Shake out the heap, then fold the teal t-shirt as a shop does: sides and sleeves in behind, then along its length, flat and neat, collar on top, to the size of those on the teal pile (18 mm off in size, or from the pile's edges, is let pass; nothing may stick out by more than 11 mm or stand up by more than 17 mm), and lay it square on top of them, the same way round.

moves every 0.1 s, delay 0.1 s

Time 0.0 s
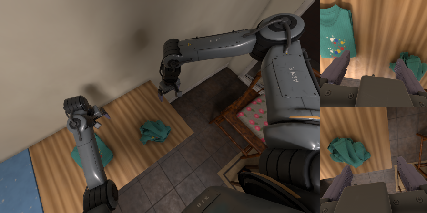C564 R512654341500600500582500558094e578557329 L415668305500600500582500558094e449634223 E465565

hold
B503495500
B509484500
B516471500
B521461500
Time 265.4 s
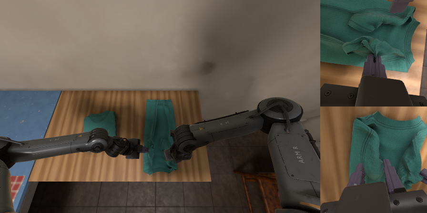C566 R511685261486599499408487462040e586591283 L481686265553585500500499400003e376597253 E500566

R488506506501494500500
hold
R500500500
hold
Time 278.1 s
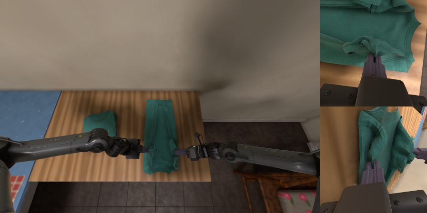C566 R525696263418557500445421474003e630599245 L481686265553585500500499400003e376597253 E500566

hold
hold
L506498499500500503500
L513495499501500507500
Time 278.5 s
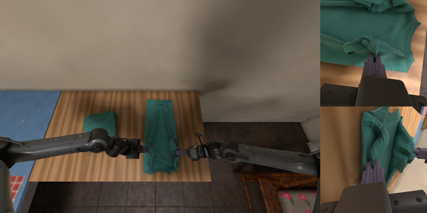C566 R525696263418557500445421474003e630599245 L482686264552586500500499400003e377597254 E500566

L516494500501500508500e524500526
L515495500500500508500
L514495499500500508500
L515495499500500508500
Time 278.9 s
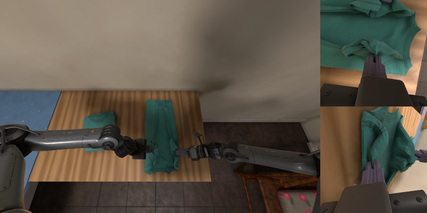C566 R525696263418557500445421474003e630599245 L489684264541591500500500400003e388598265 E500566

L515499499500500508500
L514505499500500508500
L513507499500500508500
L513507499500500508500
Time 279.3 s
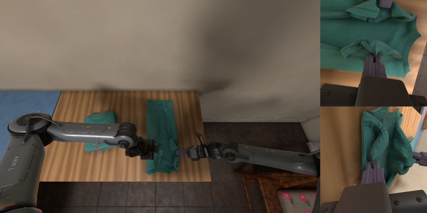C566 R525696263418557500445421474003e630599245 L495685264530596500500500400003e403599274 E500566

L513506499500500508500
L513506499500500508500
L513507499500500508500
L513507499500500508500
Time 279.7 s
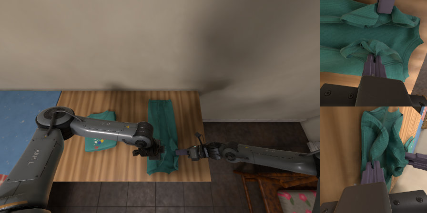C566 R525696263418557500445421474003e630599245 L501688263518598500500500400003e419601280 E500566

L512509499500499508500
L511512499500499507500e534501505
L510513498500500507500e535496505
L510512498500500507500e537492505
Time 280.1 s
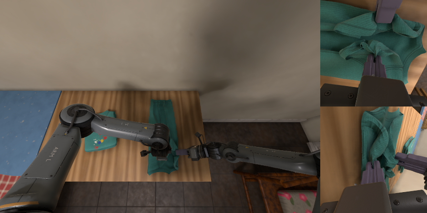C566 R525696263418557500445421474003e630599245 L506693263506600500501500400003e435601282 E500566

L511512499500500507500e538491503
L509512499500500507500e536492501
L505507500500500505500e522495500
L502502500e507499500
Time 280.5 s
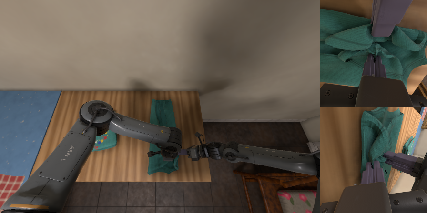C566 R525696263418557500445421474003e630599245 L510697263496600500501500400003e449598283 E500566

hold
hold
hold
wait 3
L494497501500500499500
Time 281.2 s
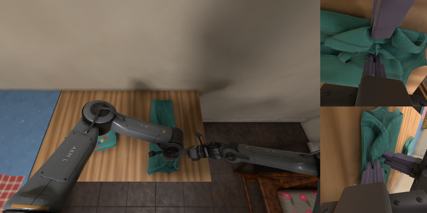C566 R525695263418557500445421474003e630599245 L510697263496600500501500400003e449597283 E500566

L488494501500500498500
L486493501500500498500
L487493501500500498500
L488493501
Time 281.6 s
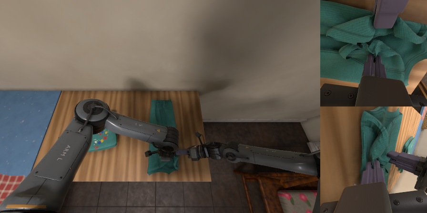C566 R525695263418557500445421474003e630599245 L505695263499600500500500400003e441596284 E500566

L487493501500500499500
L486493501500500498500
L485493501500500498500
L484492501500500498500
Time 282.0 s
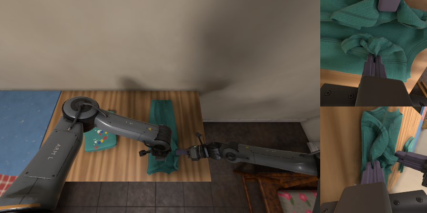C566 R525695263418557500445421474003e630599245 L499692263501600500500500400003e433593285 E500566

L484492501500500498500
L484492501499500498500
L485493501499500498500e478491499
L485493501500500497500e478490498
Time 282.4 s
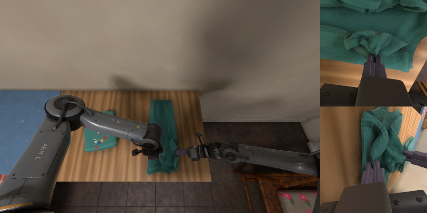C566 R525695263418557500445421474003e630598245 L492688264505600500500500400003e423590285 E500566

L485492501
L486492500500500498500
L487492500500500498500
L487492500
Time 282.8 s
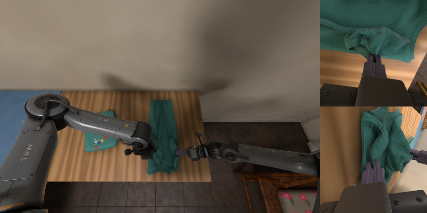C566 R525696263418557500445421474003e630599245 L485685264508600500500500400003e413587283 E500566

L487492500500500499500
L487492500500500498500
L488492500
L493495500
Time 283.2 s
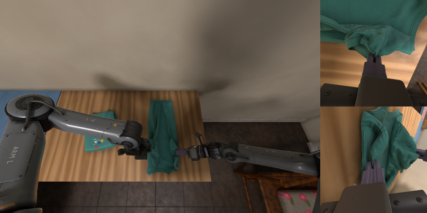C566 R525696263418557500445421474003e630599245 L479681264510599500500500400003e405584281 E500566

hold
hold
hold
hold
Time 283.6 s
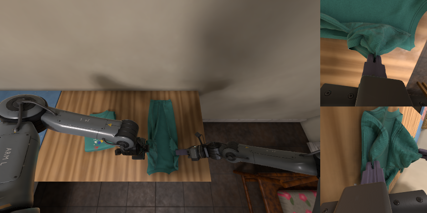C566 R525696263418557500445421474003e630599245 L478680264511599500500500400003e405584280 E500566

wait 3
L495498500
L490496500
L488495500
L489495500
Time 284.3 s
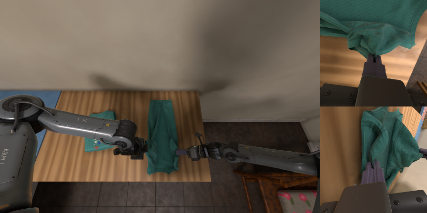C566 R525696263418557500445421474003e630599245 L476679264511599500500500400003e401582279 E500566

L489495500
L489495500
L489495500
L490496500
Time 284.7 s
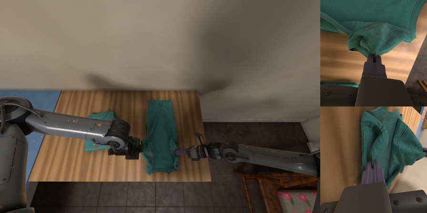C566 R525696263418557500445421474003e630599245 L471677264511599500500500400003e395580276 E500566

L494498500
L498499500
hold
hold
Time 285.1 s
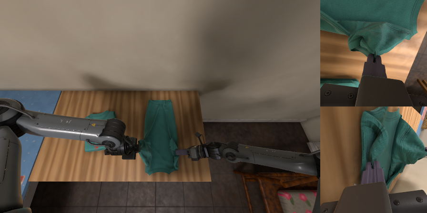C566 R525696263418557500445421474003e630599245 L468676264511599500500500400003e393580275 E500566

hold
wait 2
L495507500
L490513500
L488515500500499500500e490505492
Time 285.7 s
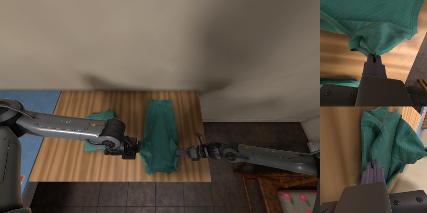C566 R525696263418557500445421474003e630599245 L467678264510599500500500400003e391581273 E500566

L489515500e490504493
L489515500
L489515499
L491516500
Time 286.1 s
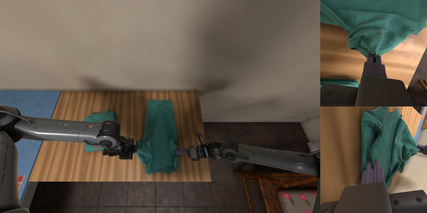C566 R525696263418557500445421474003e630599245 L462685264510599500501500400003e387584270 E500566

L493517500
L494518500
L493519500
L493518500
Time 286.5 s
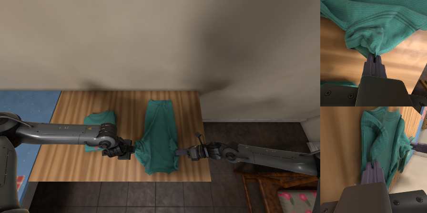C566 R525696263418557500445421474003e630599245 L459693264510599500501500400003e385588267 E500566

L494517500
L497510500
L499503500
hold
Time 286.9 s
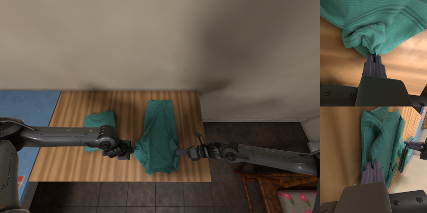C566 R525696263418557500445421474003e630599245 L457698264510599500501500400003e385590266 E500566

hold
L500500500500500500533
hold
hold
hold
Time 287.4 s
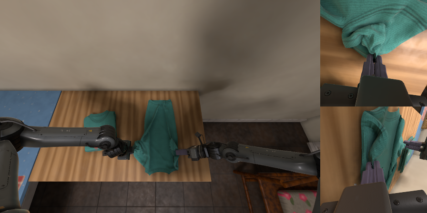C566 R525696263418557500445421474003e630599245 L457698264510599500501500400020e385590266 E500566

hold
hold
hold
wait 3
L500487499499500498500e493490498
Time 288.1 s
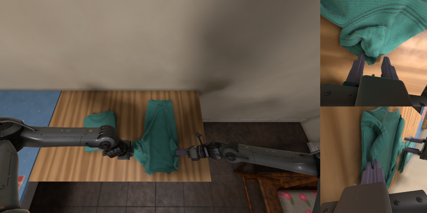C566 R525696263418557500445421474003e630599245 L457698264510599500501500400036e385590266 E500566

L501476499499500496500e488484495
R499500500 L506476501500500496500e493487498
L514481503500500497500e502493504
L519483504500500497500e507494508
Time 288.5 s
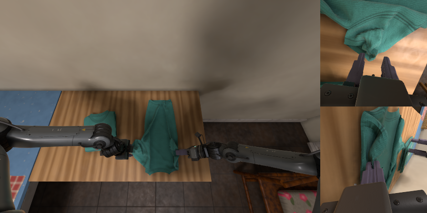C566 R525696263418557500445421474003e630599245 L460689264516599500501500400036e382585265 E500566

L519484504500500497500
L518484504500500497500
L517485503500500497500
L510491502
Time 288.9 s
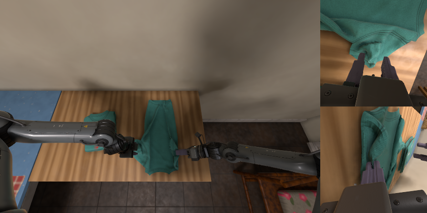C566 R525696263418557500445421474003e630599245 L468682266520598500501500400036e385583269 E500566

L503497501
hold
L500500500
L503500500
L515503501500500498500
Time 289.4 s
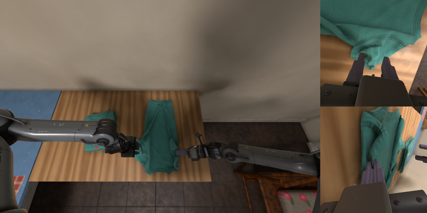C566 R525696263418557500445421474003e630599245 L469681266521598500501500400036e386583269 E500566

L527506502500500497500
L533507503500500496500
L535507504500500496500e525511513
L533507503500500496500e525509512
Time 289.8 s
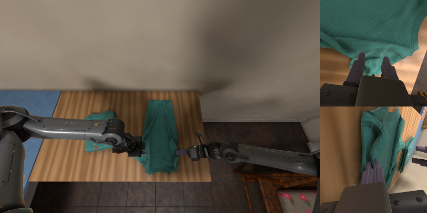C566 R525696263418557500445421474003e630599245 L481683267525597500501500400036e396588275 E500566

L533507503500500496500
L533507503500500497500
L533507503500500496500
L534507503500500496500
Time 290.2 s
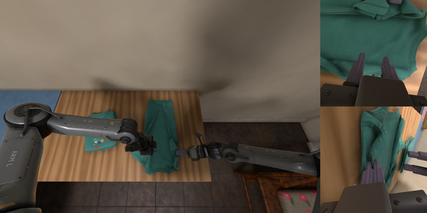C566 R525696263418557500445421474003e630599245 L496687269530595499500499400036e407593279 E500566

L530506502500500497500
L519503502e514504504
L506501501501500499500e505499502
hold
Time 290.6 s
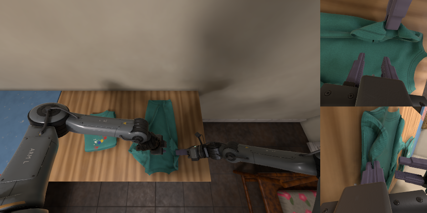C566 R525696263418557500445421474003e630599245 L506689270534594500500499400036e413596280 E500566

hold
hold
hold
R504501500502499501500
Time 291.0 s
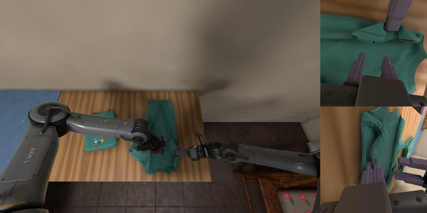C566 R525696263418557500445421474003e630599245 L506689270534594500500500400036e413596280 E500566

R508502499504497501500
R510503498505497501500
R510503499505497501500
R509503499505496502500
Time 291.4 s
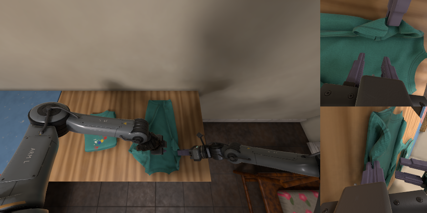C566 R529697262417556500448422466003e631598243 L506689270534594500500500400036e413596280 E500566

R509503500505497501500
hold
R501500499
R500500499500499501500
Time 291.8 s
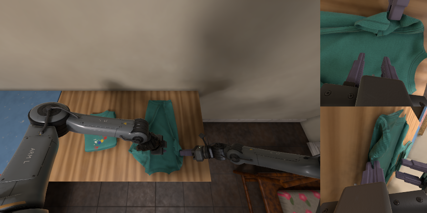C566 R531698262416555501449423461003e631598243 L506689270534594500500500400036e413596280 E500566

hold
R500500500
hold
hold
L505506498500500502500
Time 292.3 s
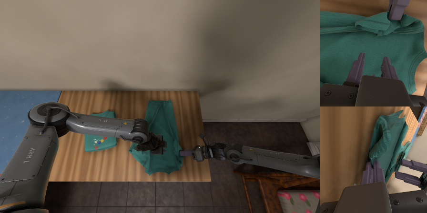C566 R531698262416554500450423461003e631598243 L506689270534594500500500400036e413596280 E500566

L510512496500500504500
L512513495500500505500
L511513496500500506500
L511513497500500506500
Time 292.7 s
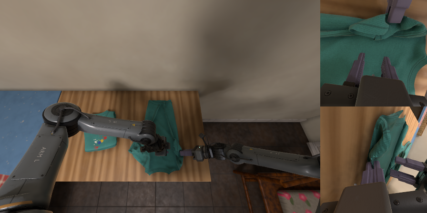C566 R531698262416554500450423461003e631598243 L511694268527596500500500400036e424599282 E500566

L511512496500500505500
L509510497
L508509500500500501500
L508508501
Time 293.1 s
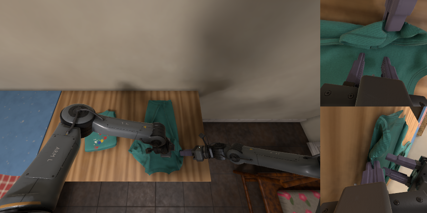C566 R531698262416554500450423461003e631598243 L515699267522597500500500400036e432602281 E500566

L510507500
L511504499
L510501500
L507500500
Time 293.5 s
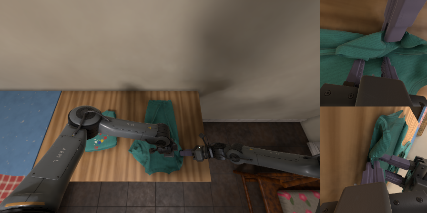C566 R531698262416554500450423461003e631598243 L519701267522597500500500400036e436604281 E500566

hold
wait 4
L500500500500500500490
L500500500500500500490
L500500500500500500490
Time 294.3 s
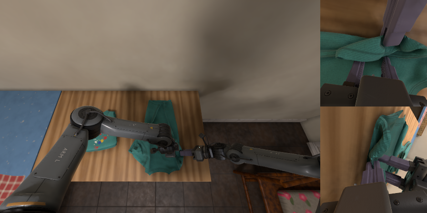C566 R531698262416554500450423461003e631598243 L520701267523597500500500400036e437604281 E500566

hold
L500500500500500500490
hold
hold
hold
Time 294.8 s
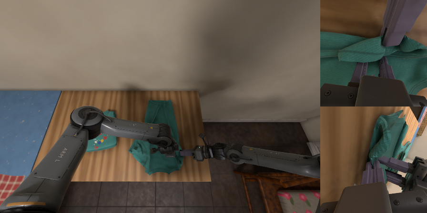C566 R531698262416554500450423461003e631598243 L520701267523597500500500400025e437604281 E500566

L500500500500500500497
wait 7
L500500500500500500492
L500500500500500500492
L500500500500500500492
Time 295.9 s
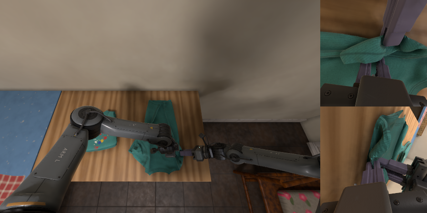C566 R531698262416554500450423461003e631598243 L520701267523597500500500400015e437604281 E500566

L500500500500500500495
hold
hold
hold
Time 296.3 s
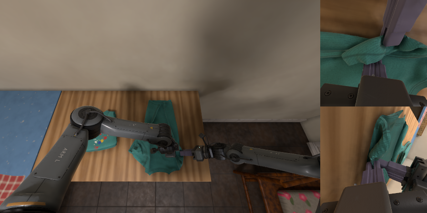C566 R531698262416554500450423461003e631598243 L520701267523597500500500400003e437604281 E500566

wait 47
R500500500500500500515
hold
hold
hold
hold
hold
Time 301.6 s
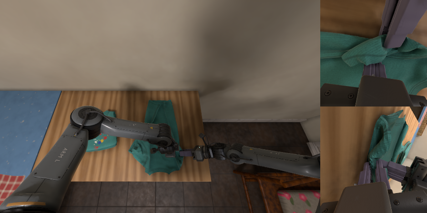C566 R531698262416554500450423461018e631598243 L520701267523597500500500400003e437604281 E500566

hold
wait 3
R504497500500500499500 L498496501
R508495500500500498500 L495491501500500501500e498492504
R509494500500500497500 L494489501e498490505
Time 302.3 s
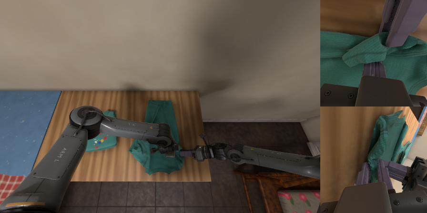C566 R533696262417556500449423461018e633596242 L519699267522598500500500400003e436602282 E500566

R509494500499500496500 L494489500500500502500
R508491502497502493500 L490488499500500504500
R508487504495505488500e506482500 L487487499500500506500
R507485504493506485500 L486487499500500507500
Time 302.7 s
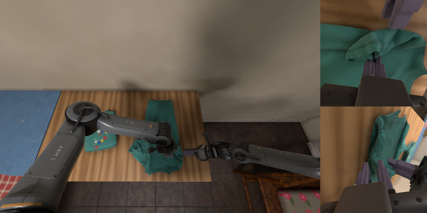C566 R536692263424565500439429466018e635590241 L515694267517599500500500400003e436598283 E500566

R506485504493506485500 L486488499500500507500
R503488505495505487500 L485495497500500506500
R499490505497504489500 L485502497500500505500
R496491505497504490500 L485505498500500504500
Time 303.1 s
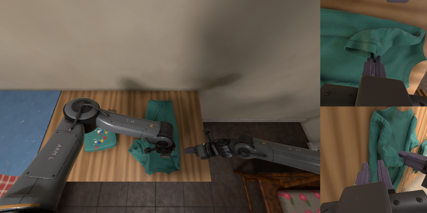C566 R538686265439579500423440477018e636585243 L508691266508600500500500400003e437596284 E500566

R495491506497504490500 L485505498500500504500
R495491506497504490500 L485505498500500505500
R497491505497504490500 L486505498500500505500
R499495503498503493500 L492503498
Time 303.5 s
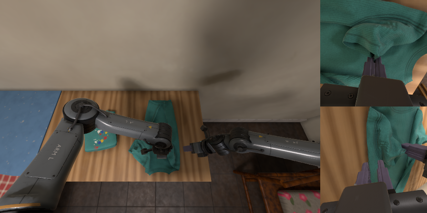C566 R536682268452588500413452485018e632583250 L502693265501600500500500400003e436596284 E500566

R499498501499501498500 L497501500
hold
hold
L497502499500500502500
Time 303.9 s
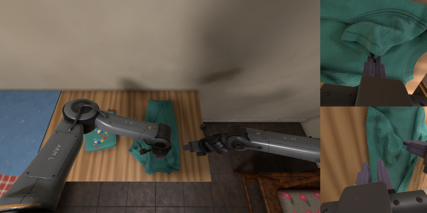C566 R536682268453588500412454486018e632583251 L501694265500600500500500400003e436596284 E500566

L493504498500500503500
L491505498500500503500
L490505499500500503500
L491505499500500504500e505496502
